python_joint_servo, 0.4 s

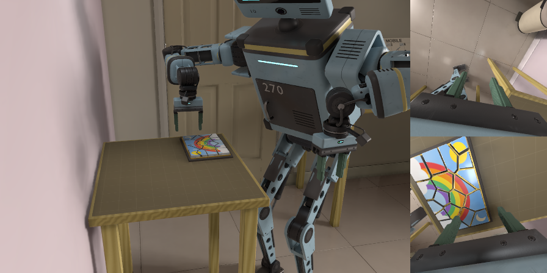R joints 102 70 -87 137 -103 86 11, 347 -281 76, 1 0 -100, 84 -55 1, 83. L joints -22 105 35 137 85 -72 -56, 340 338 94, 0 0 -100, 91 -41 0, 52. Torso joints 399. Base. Camera 1185 766 542, -62 -70 -35, -75 66 -1
right.servo_j([1.774, 1.216, -1.523, 2.396, -1.796, 1.497, 0.193])
right.gripper.move(0.083)
left.servo_j([-0.391, 1.830, 0.612, 2.391, 1.482, -1.263, -0.984])
left.gripper.move(0.052)
torso.move(0.399)
base.move(0.000, 0.000, 0.000)

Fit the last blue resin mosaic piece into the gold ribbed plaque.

right.servo_j([1.834, 1.437, -1.420, 2.366, -1.643, 1.550, 0.175])
right.gripper.move(0.090)
